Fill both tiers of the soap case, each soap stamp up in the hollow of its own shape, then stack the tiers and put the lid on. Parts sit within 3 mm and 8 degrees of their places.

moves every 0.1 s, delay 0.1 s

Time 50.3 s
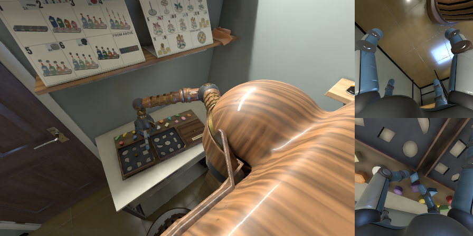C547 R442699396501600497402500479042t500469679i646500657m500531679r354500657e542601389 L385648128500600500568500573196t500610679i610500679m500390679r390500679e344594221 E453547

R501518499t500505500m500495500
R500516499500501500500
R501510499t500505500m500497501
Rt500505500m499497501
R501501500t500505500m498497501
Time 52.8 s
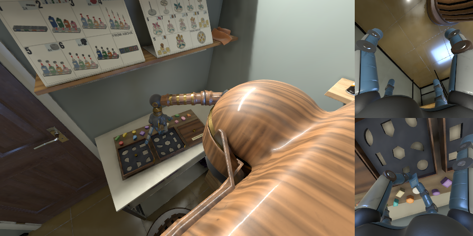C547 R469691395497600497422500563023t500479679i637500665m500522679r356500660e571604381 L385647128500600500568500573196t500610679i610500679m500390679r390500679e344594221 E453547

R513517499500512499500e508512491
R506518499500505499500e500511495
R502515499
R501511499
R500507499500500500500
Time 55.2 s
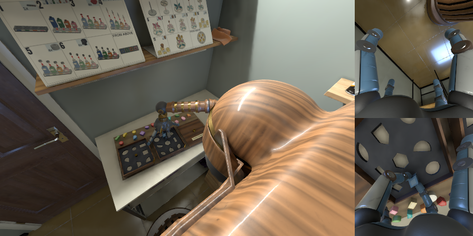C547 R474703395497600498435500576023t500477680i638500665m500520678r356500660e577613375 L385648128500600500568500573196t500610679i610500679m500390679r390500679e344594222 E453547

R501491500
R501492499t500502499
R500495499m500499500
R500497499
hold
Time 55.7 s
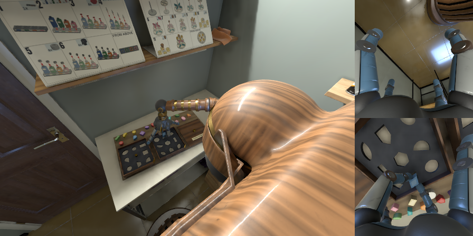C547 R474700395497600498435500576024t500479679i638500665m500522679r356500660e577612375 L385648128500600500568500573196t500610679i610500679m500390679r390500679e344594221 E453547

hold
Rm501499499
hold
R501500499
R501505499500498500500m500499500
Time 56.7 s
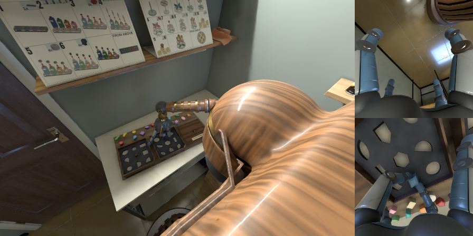C547 R474703395497600498432500574022t500478679i638500665m501519678r356500660e576613375 L385648128500600500568500573196t500610679i610500679m500390679r390500679e344594222 E453547

hold
hold
hold
hold
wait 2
R501497500
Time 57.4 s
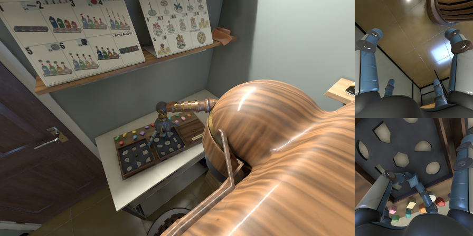C547 R474703395497600498432499574021t500477680i638500665m501518677r356500660e576612375 L385648129500600500568500573196t500610679i610500679m500390679r390500679e344594222 E453547

R501490500
R501476500
R500467499500501500500t500502499
R497477499500504500500
R493493502500509499500m500499499e489499506
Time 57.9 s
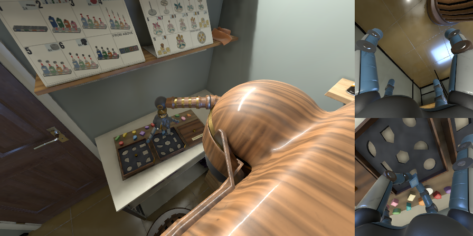C547 R474693395497600498434499575023t500479679i638500665m500522679r356500660e578609376 L385648128500600500568500573196t500610679i610500679m500390679r390500679e344594221 E453547

R483500506500519499500e479506507
R473499510500529499500e471513506
R464499512501538499500e462517506
R460500513501544499500e455518506
R463500512501542499500e457515505
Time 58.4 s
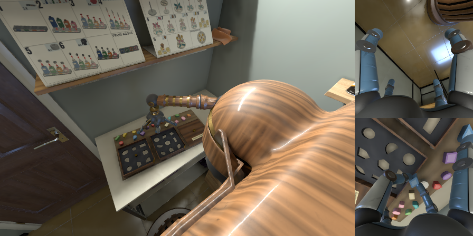C547 R460692400499600499481501598023t500479679i638500665m500522679r356500660e565613379 L385648128500600500568500573196t500610679i610500679m500390679r390500679e344594221 E453547

R469501510501535499500e463512503
R479509507501523499500e473511499
R489518504501513500500e483511497
R496522501501506501500
R500522500
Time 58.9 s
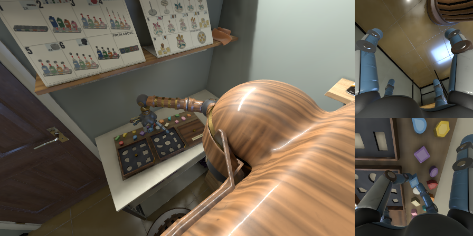C547 R447698405501600499530501595023t500479679i638500665m500522679r356500660e548620380 L385648128500600500568500573196t500610679i610500679m500390679r390500679e345594221 E453547

R501518499
R501513499
R502508499
R503505499
hold
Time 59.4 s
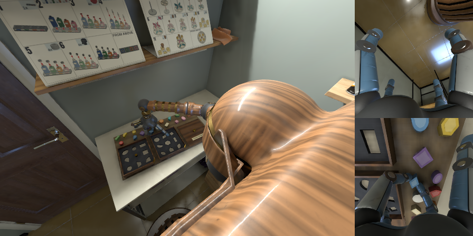C547 R447706405500600500530500595023t500480679i638500665m500522679r356500660e547624377 L385647128500600500568500573196t500610679i610500679m500390679r390500679e344594221 E453547

hold
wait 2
R501500500500499500500i505500496
Rt500501500i502500499
Rt500499500i499500500m500501500
R501496499i498500501m500502500
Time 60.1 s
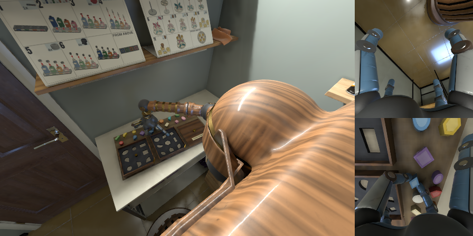C547 R447706405500600500529500596023t500479679i639500663m500522678r356500660e548625377 L385647128500600500568500573196t500610679i610500679m500390679r390500679e344594221 E453547

R501486499t500498500i498500502m500503500e499492505
R501476500t500497500i498500502m500503500e500488507
R501468500t500493500i502500499m500506500r499500499e500487507
R500466499500501500500t500493500i506500495m500506500r498500498e499487507
R501478499i508500493
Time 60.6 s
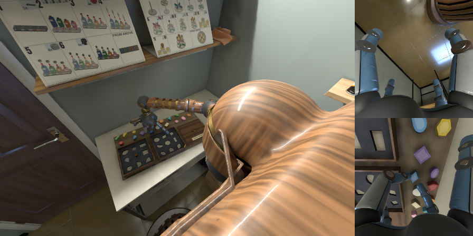C547 R448697405500600500529500596032t500475679i637500665m500526678r356500660e549620379 L385648128500600500568500573196t500610679i610500679m500390679r390500679e344594221 E453547

R501493500
Rt500499500i504500496r497500497
Rr496500496
R501499499t500497500m500503500
R501499498500499500500t500491500m500509500
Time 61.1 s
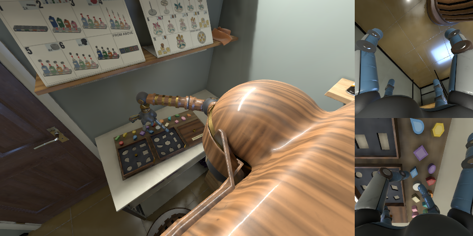C547 R447692405500600500530500595041t500470679i645500658m500530678r357500660e549618380 L385648128500600500568500573196t500610679i610500679m500390679r390500679e344594221 E453547

R501499498500498500500t500491500
R501499498500498500500
R501499498500498500500
R501501498
R501503499r495500496
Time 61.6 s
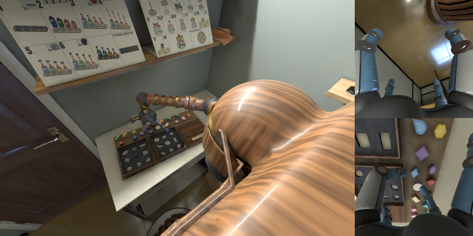C547 R448692404500600500527500596059t500460679i646500658m500539678r357500660e549618381 L385648128500600500568500573196t500610679i610500679m500390679r390500679e344594221 E453547

hold
Rr498500498
hold
hold
R501501500500497500500t500505500m500496500
R501503500500492500500
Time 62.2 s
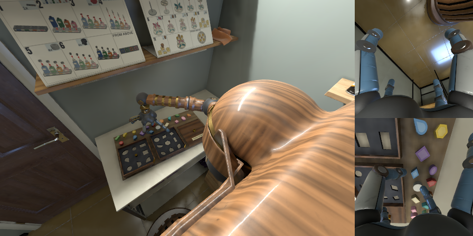C547 R448693404500600500527500596059t500460679i646500658m500539678r354500657e549619380 L385648128500600500568500573196t500610679i610500679m500390679r390500679e344594221 E453547

R500503500500483500500t500505500m500496500
R500502500500473500500t500505500m500496500e498488506
R501502500500464501500m500496500
R501502501500458501500t500501500i500500501m500499500r501500501e499484508
R501502500500456500500t500501500i498500502m500499500r502500502
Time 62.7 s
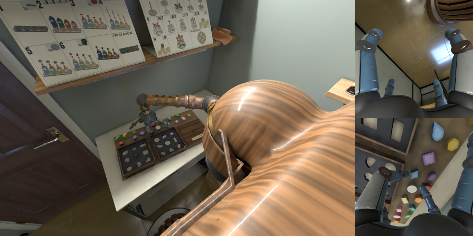C547 R447695404500600500485500599045t500468679i646500658m500533679r354500657e549615382 L385648128500600500568500573196t500610679i610500679m500390679r390500679e345594221 E453547

R501502501500457500500i500500501r501500500
R500502501500462500500i499500501m500499500r501500501e496487506
R501502500500470500500i498500502r501500501
R501502500500480500500i500500499m500499500r499500499
R501502499500489500500t500501500i502500498r501500500
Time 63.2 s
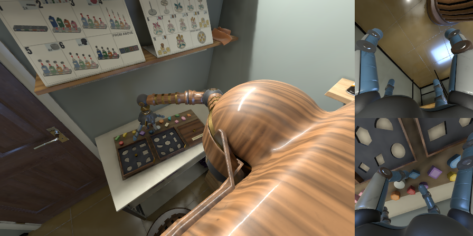C547 R447696405500600500421500561043t500469679i643500660m500532679r355500659e549607386 L385648128500600500568500573196t500610679i610500679m500390679r390500679e344594221 E453547

R500503499t500499500i504500496r498500498
R500504499t500499500i503500497
Ri505500496
hold
Rt500501500i504500497
